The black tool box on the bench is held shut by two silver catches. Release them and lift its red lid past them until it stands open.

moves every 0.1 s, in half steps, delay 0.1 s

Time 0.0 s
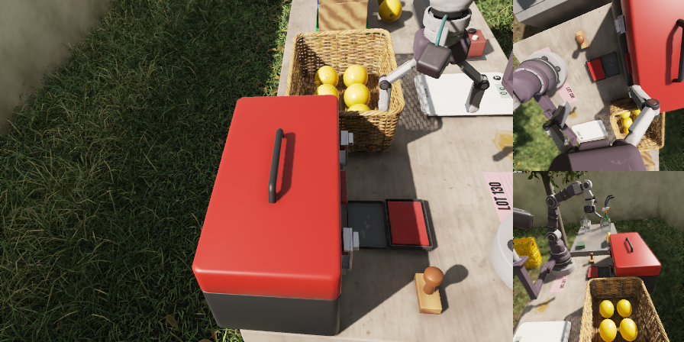C545 R545583355499600501402499518092e589550344

hold
R499502502
R494508510501506503500
R485522524501514505500
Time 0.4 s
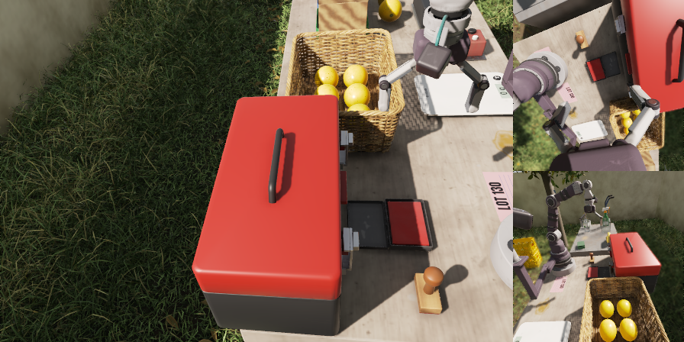C545 R545583355499600501402499518092e589550344

R476536539502526513500
R470552554501536517500
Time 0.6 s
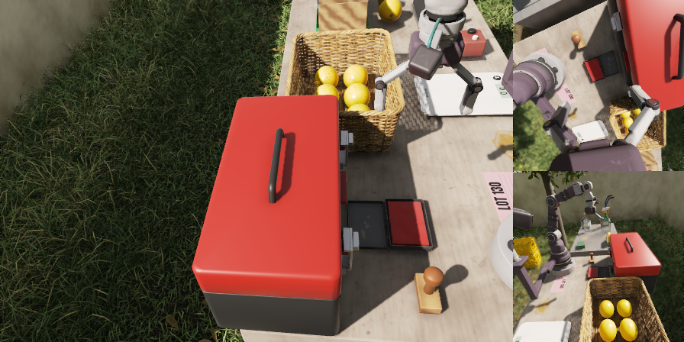C545 R543585357497600501403497522092e589550344

R465566565499546525500
R464578574494556529500e497504524
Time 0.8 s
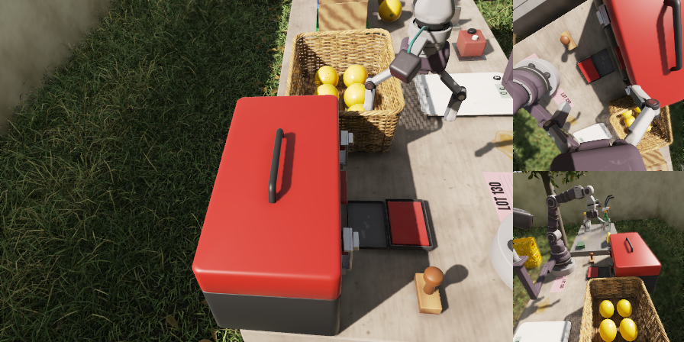C545 R540590362492600502406492533092e589550345

R469584577488564535500
R475586572480572541500
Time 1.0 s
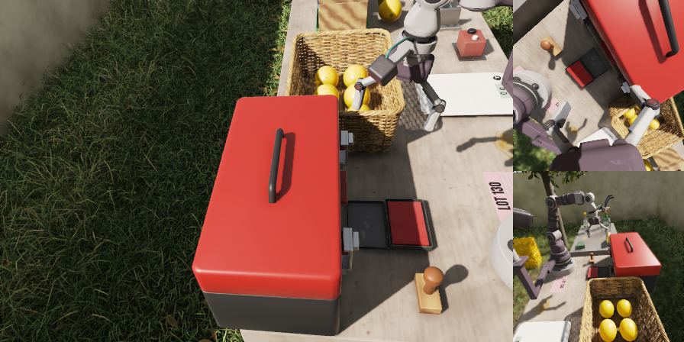C545 R537597369484599502414485548092e588551347

R483580567472578546500
R491572560465582549500
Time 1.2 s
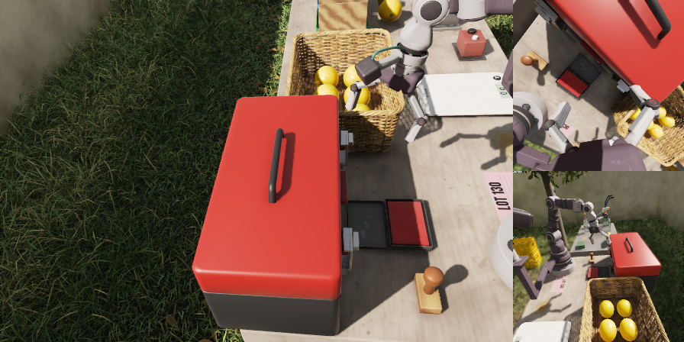C545 R535603373476597501424480562092e588551350

R497560555463584550500
R501546548460582551500
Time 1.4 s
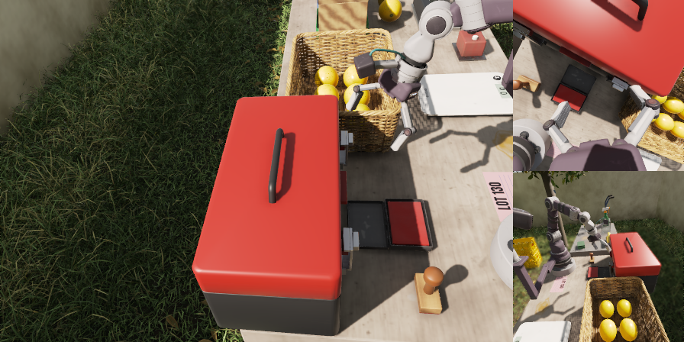C545 R534611380458591499450478584092e589552352

R507530542462578547500
R510518537465568542500
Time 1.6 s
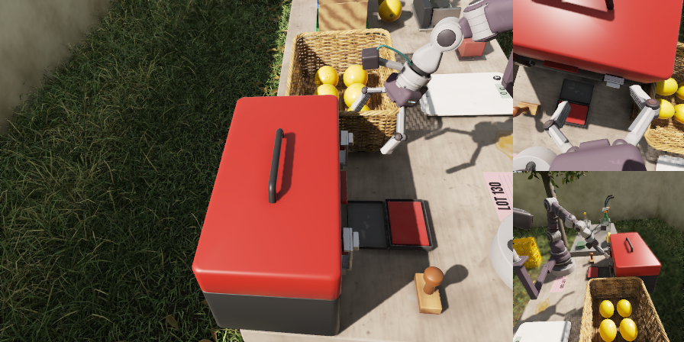C545 R534615384445584501476483596092e589552355

R510510530472556534500
R509506524479540527500
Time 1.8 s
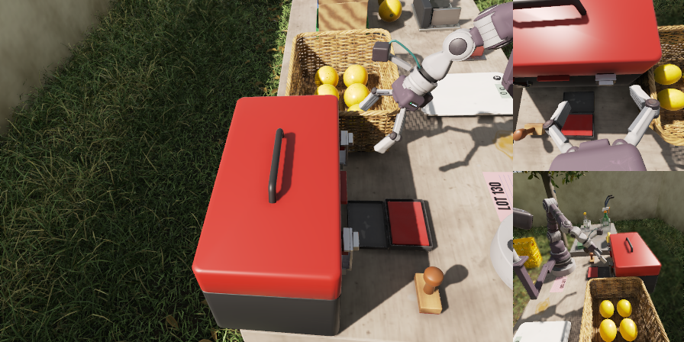C545 R535616387436577504497492600092e591553357

R506502513488524516500
hold
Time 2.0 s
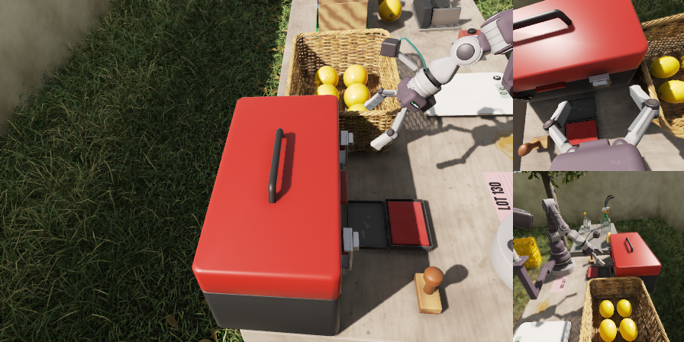C545 R536617389431572508510498600092e591553358

hold
hold
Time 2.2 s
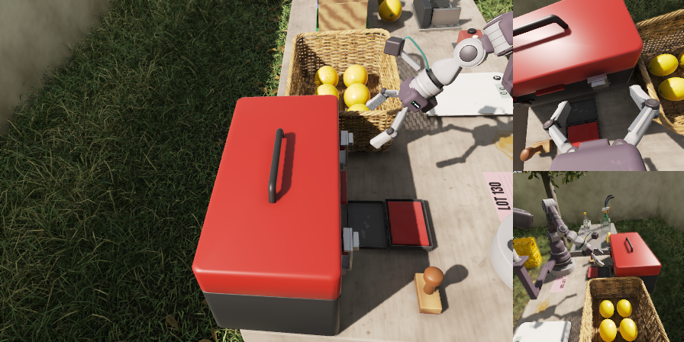C545 R536617389430571509512500599092e592553359

R483516501500500500470
R466530503
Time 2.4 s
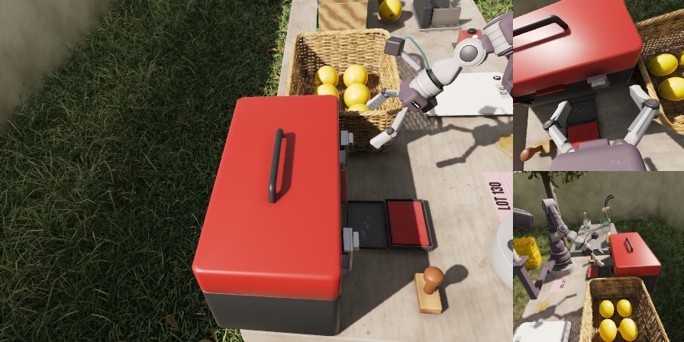C545 R536617389430571509512500599092e592553358

R460536504
R467532504
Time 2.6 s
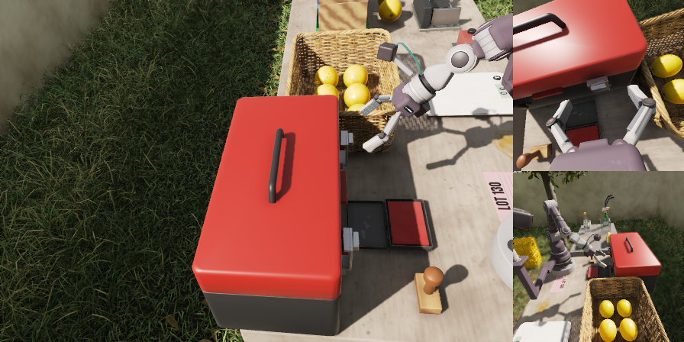C545 R533620390430571509512500599084e590554360

R477522503
R486514501
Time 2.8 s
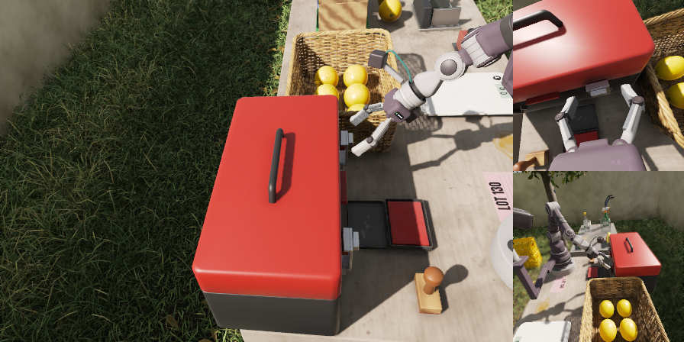C545 R530623390430571509512500599067e587556362

R493506500
hold
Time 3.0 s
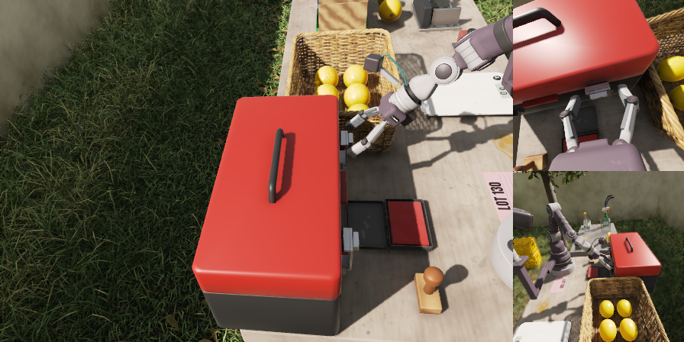C545 R529624390430571509512500599062e586557363

hold
R500500500500500500466
hold
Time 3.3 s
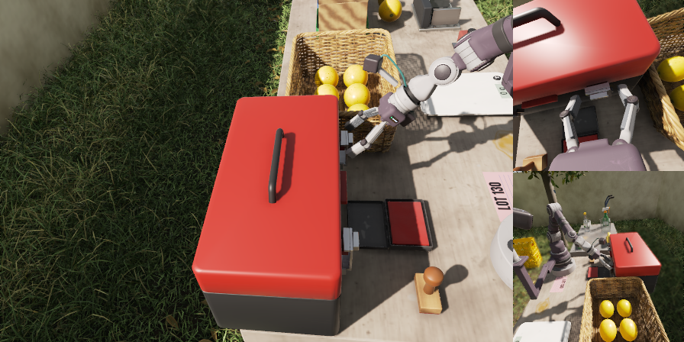C545 R529624390430571509512500599062e586558363

hold
hold
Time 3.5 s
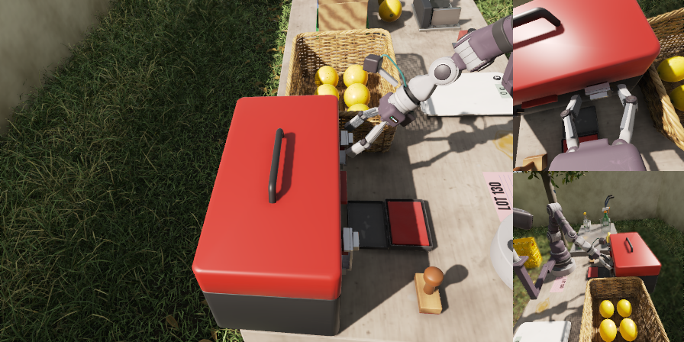C545 R529624390430571509512500599057e586558363

hold
hold
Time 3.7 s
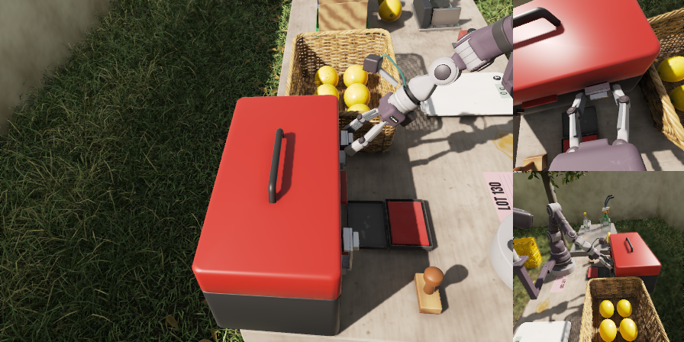C545 R529624390430571509512500599041e586558363

hold
hold
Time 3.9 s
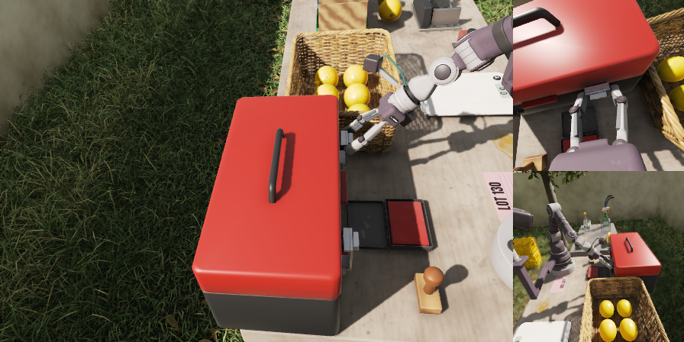C545 R529624390430571509513500599040e586558363

hold
R503504499
R505508499
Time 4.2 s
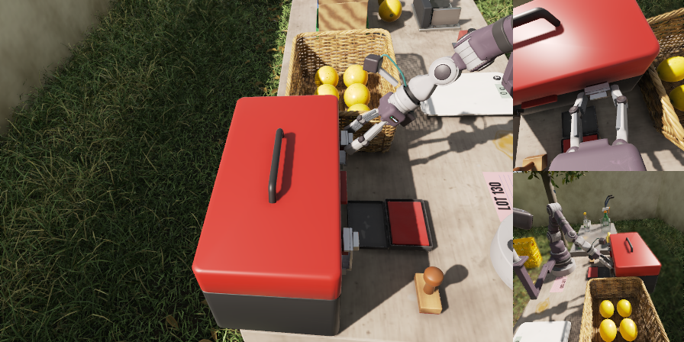C545 R529624390430571509513500599040e586558363

R510510499499500497500
R515512498499500495500
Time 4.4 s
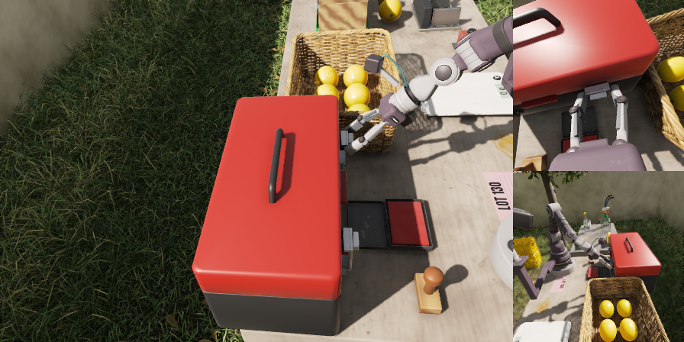C545 R529624390429570509513500599040e586558364

R525518497497500489500
R531522495497498489500
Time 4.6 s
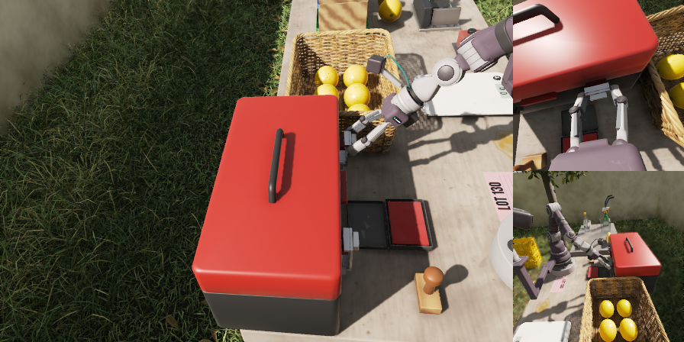C545 R530624390430571509513500599040e586557363

R531530495497498489500
R531536495499498490500
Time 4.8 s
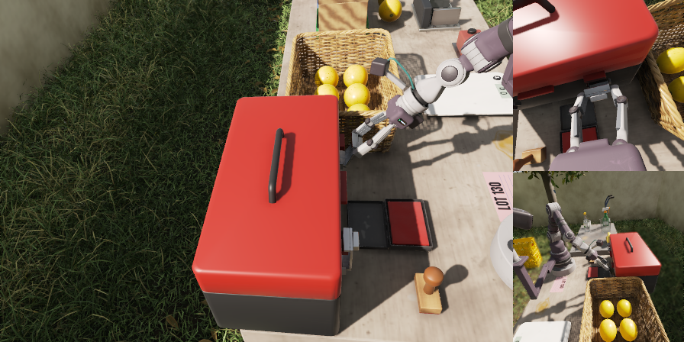C545 R533626390432573509513500599040e587557363

R524540496498500492500
R518540497500500493500
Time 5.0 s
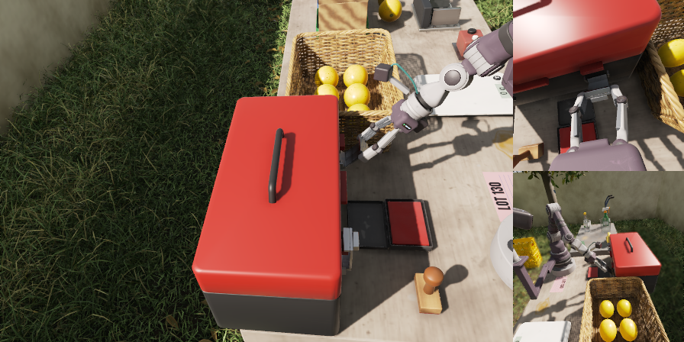C545 R536630389434575508512500599040e587558364

R511534497
R507526500499498497522
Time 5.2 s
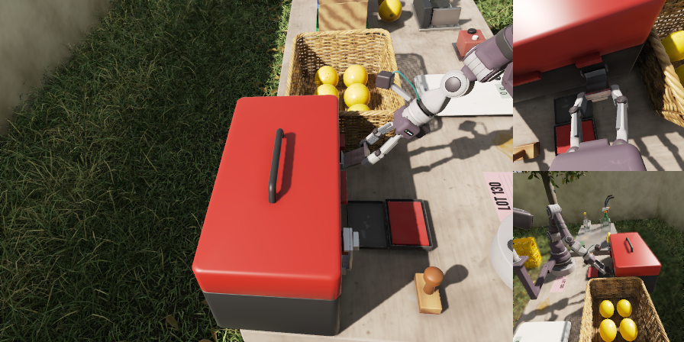C545 R537632389435576509513500599040e586559365

R504518500
hold
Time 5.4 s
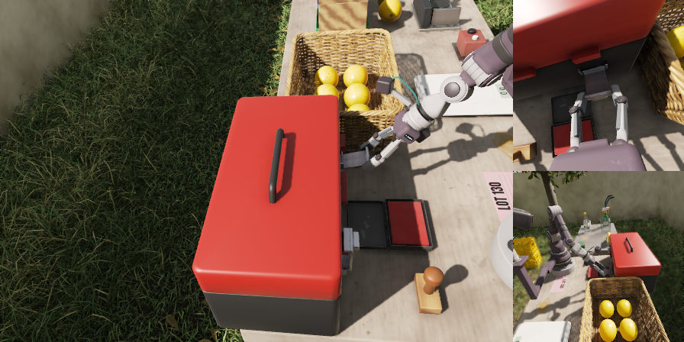C545 R537635389436576509513500599040e585560366

R500486500
R498460496
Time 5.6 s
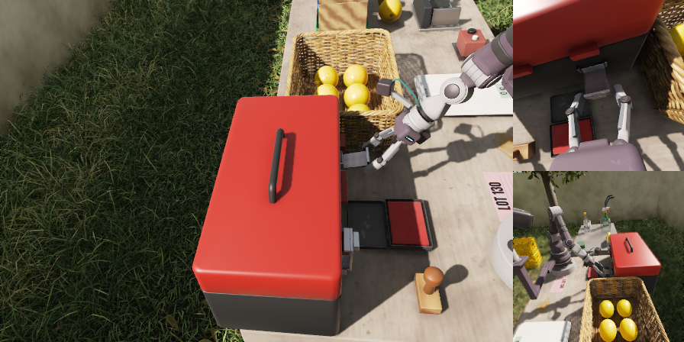C545 R538636389436576508512500599053e585561367

R496434476
R492422451499500502500
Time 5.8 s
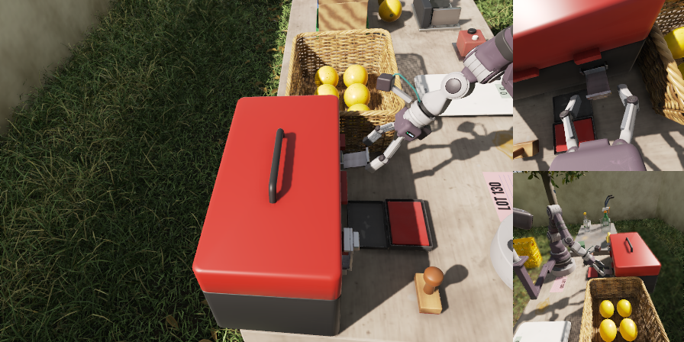C545 R538632389436576508512500599062e586559366

R487430422500500504500
R483446401
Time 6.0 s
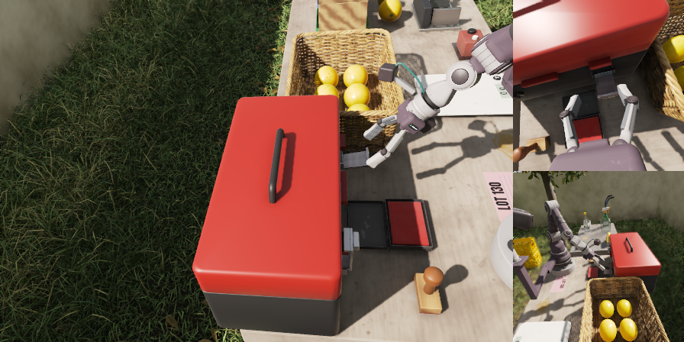C545 R537625384436576508512500599062e588555360

R481466388501500505500
R480478383
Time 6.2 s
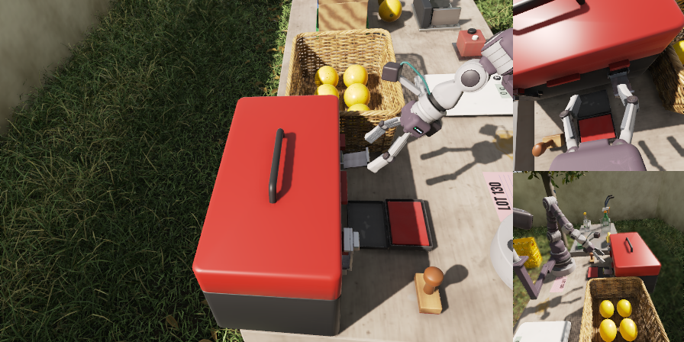C545 R535620375435575508512500599062e591551353

R481486381501498505500
R481488381500498504500
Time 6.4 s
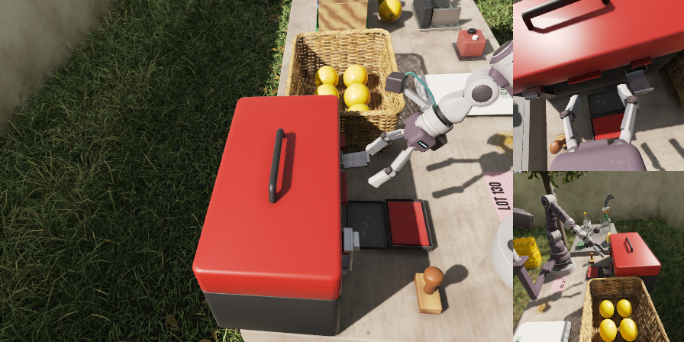C545 R534619365434574509513500599062e594550347

R481492381499498506500
R480494383499500506500
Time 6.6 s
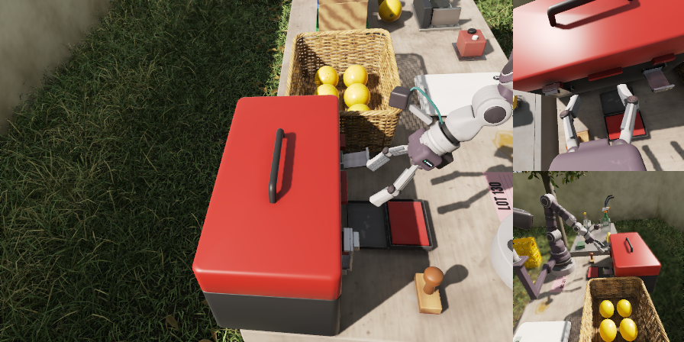C545 R532618357433574509512499599062e596549343

R483496394499500506500
R486496412500500504500
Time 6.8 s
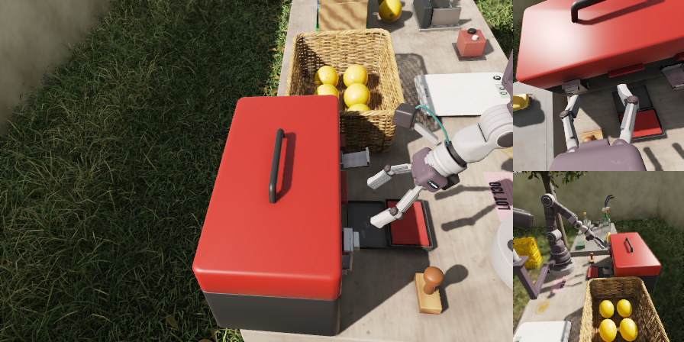C545 R530617345431572509512500599062e596549341

R490498440500500504500
R494500464
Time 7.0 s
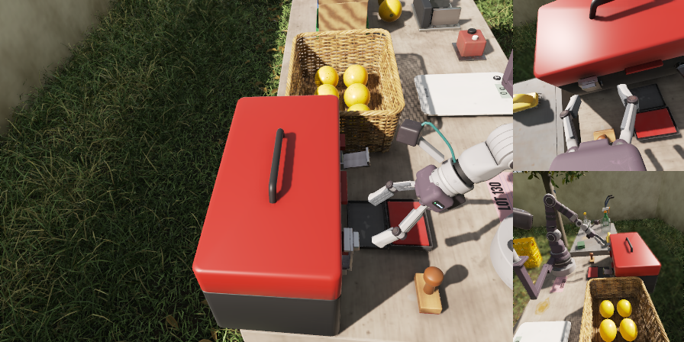C545 R529617337430571509512500599062e595549340

R497500482
hold
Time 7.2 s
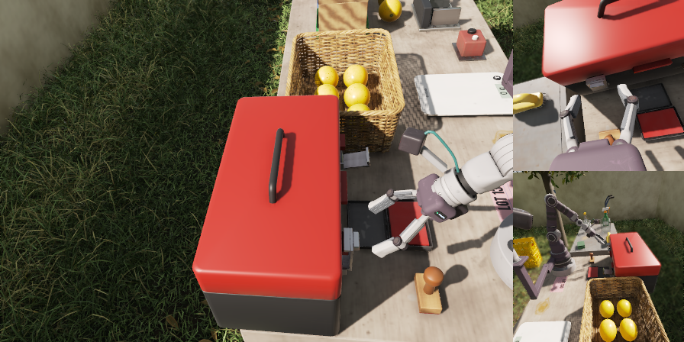C545 R529617335430571509512500599062e593549339

hold
hold
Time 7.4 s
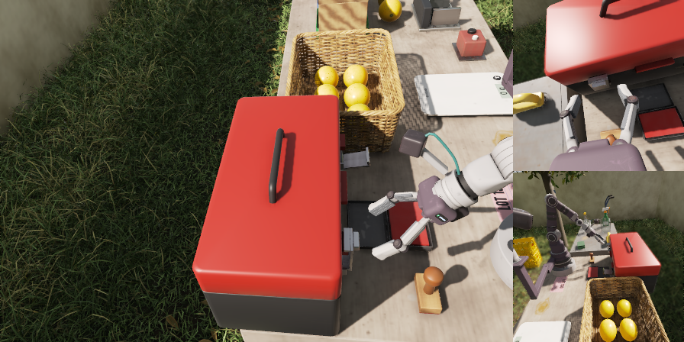C545 R529617334430571508512500599062e593549339

R479520504
R462538505
R459544506
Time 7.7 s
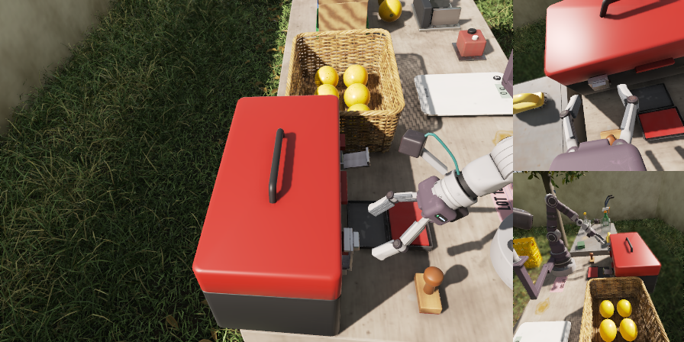C545 R529617334430571508512500599062e592549339

R470532503
R485518502
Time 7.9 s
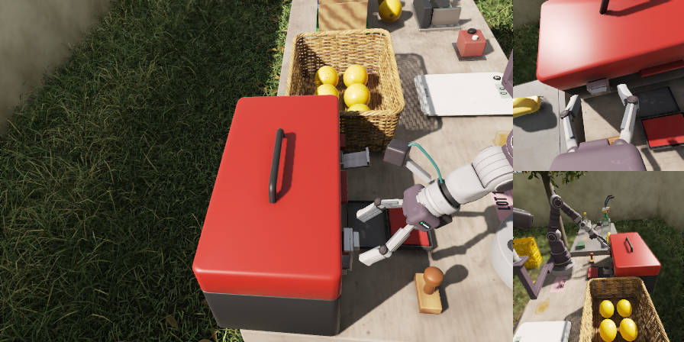C545 R524622334430571508512500599062e584552341

hold
hold
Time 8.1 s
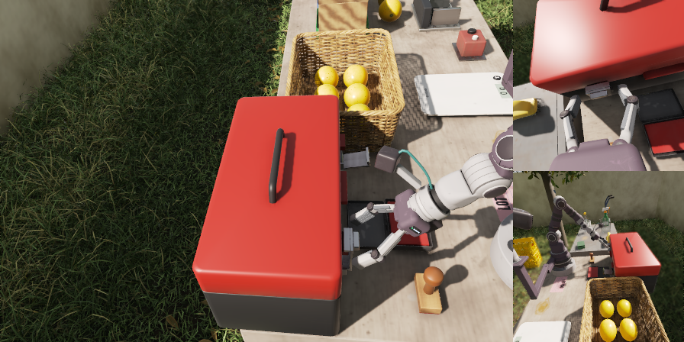C545 R522624335430571508512500599062e581553341

R500500500500502500466
hold
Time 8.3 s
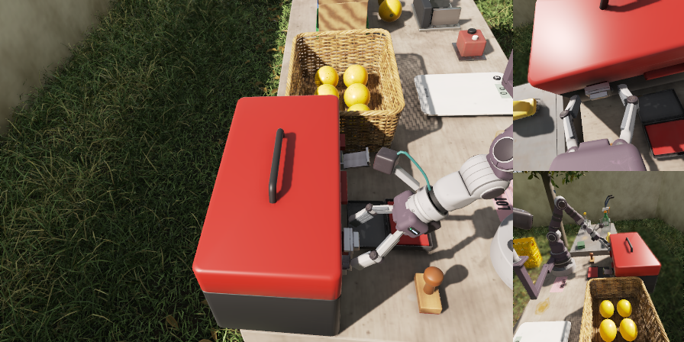C545 R522624335430571508512500599062e581553341

hold
hold
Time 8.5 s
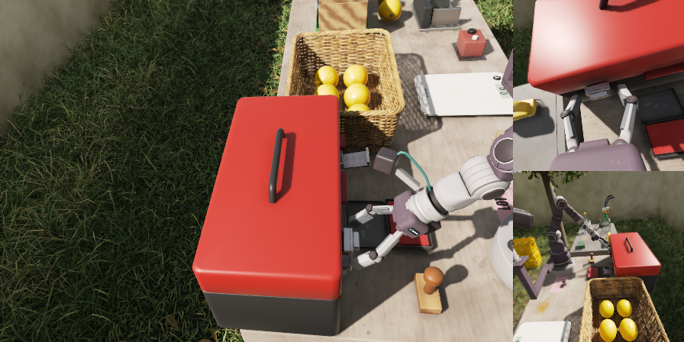C545 R522624335430571509513500599061e581553341

hold
hold
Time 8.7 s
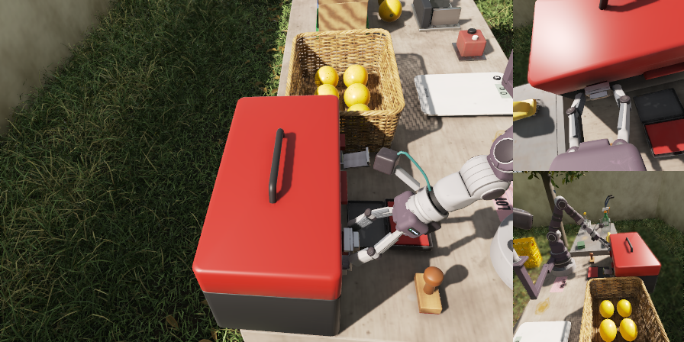C545 R522624335430571509513500599043e581553341

hold
hold
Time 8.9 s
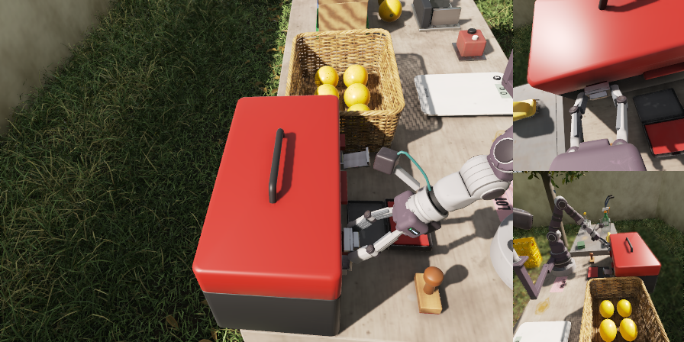C545 R522624335430571509513500599040e581553341

hold
R503504499
R505506499501498498500
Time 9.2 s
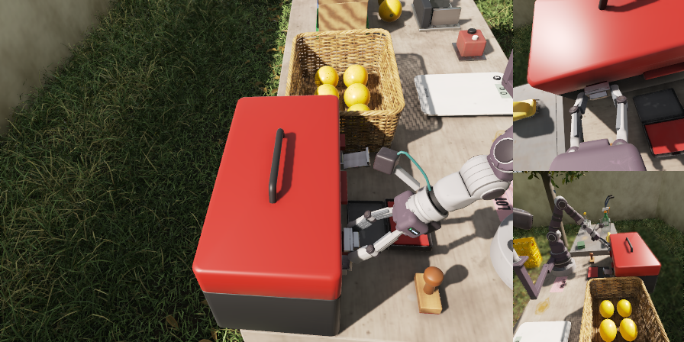C545 R522624335430571509513500599040e581553341

R511508497499498497500
R516512496499500495500
